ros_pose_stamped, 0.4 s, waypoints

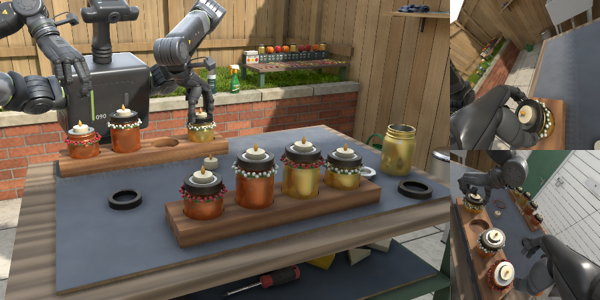R 364 -182 1078, 2 1 -100, 94 34 2, 49, tips 15 14 125, 24 79 126, 6 78 126, -10 40 66, -22 39 59. L 445 138 978, -1 2 -100, 44 -90 -2, 67, tips 15 -6 124, 24 -87 126, 6 -88 125, -10 -40 62, -21 -40 56. Base. Camera 1361 -455 1290, -75 56 -36, 60 80 0
right_pose: {position: {x: 0.3636, y: -0.1822, z: 1.0775}, orientation: {x: 0.576, y: 0.818, z: 0.009, w: 0.005}}
right_gripper: {position: 0.0491}
right_thumb: {thumb_x: 0.0150, thumb_y: 0.0144, thumb_z: 0.1250}
right_index: {index_x: 0.0243, index_y: 0.0785, index_z: 0.1257}
right_middle: {middle_x: 0.0063, middle_y: 0.0785, middle_z: 0.1257}
right_ring: {ring_x: -0.0096, ring_y: 0.0402, ring_z: 0.0658}
right_little: {little_x: -0.0217, little_y: 0.0389, little_z: 0.0595}
left_pose: {position: {x: 0.4453, y: 0.1378, z: 0.9780}, orientation: {x: -0.974, y: -0.225, z: 0.001, w: 0.010}}
left_gripper: {position: 0.0668}
left_thumb: {thumb_x: 0.0152, thumb_y: -0.0057, thumb_z: 0.1244}
left_index: {index_x: 0.0243, index_y: -0.0875, index_z: 0.1256}
left_middle: {middle_x: 0.0061, middle_y: -0.0876, middle_z: 0.1250}
left_ring: {ring_x: -0.0096, ring_y: -0.0402, ring_z: 0.0615}
left_little: {little_x: -0.0209, little_y: -0.0400, little_z: 0.0556}
base: {forward: 0.0000, left: 0.0000, turn_left: 0.000}

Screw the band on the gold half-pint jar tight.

right_pose: {position: {x: 0.3636, y: -0.1820, z: 1.0773}, orientation: {x: 0.576, y: 0.818, z: 0.008, w: 0.005}}
right_gripper: {position: 0.0493}
right_thumb: {thumb_x: 0.0151, thumb_y: 0.0145, thumb_z: 0.1251}
right_index: {index_x: 0.0243, index_y: 0.0786, index_z: 0.1257}
right_middle: {middle_x: 0.0062, middle_y: 0.0786, middle_z: 0.1257}
right_ring: {ring_x: -0.0097, ring_y: 0.0402, ring_z: 0.0659}
right_little: {little_x: -0.0216, little_y: 0.0389, little_z: 0.0595}
left_pose: {position: {x: 0.4455, y: 0.1378, z: 0.9720}, orientation: {x: -1.000, y: -0.012, z: 0.000, w: 0.009}}
left_gripper: {position: 0.0521}
left_thumb: {thumb_x: 0.0170, thumb_y: -0.0396, thumb_z: 0.1192}
left_index: {index_x: 0.0229, index_y: -0.0699, index_z: 0.1244}
left_middle: {middle_x: 0.0059, middle_y: -0.0710, middle_z: 0.1229}
left_ring: {ring_x: -0.0096, ring_y: -0.0402, ring_z: 0.0583}
left_little: {little_x: -0.0210, little_y: -0.0406, little_z: 0.0534}
base: {forward: 0.0001, left: 0.0002, turn_left: 0.000}
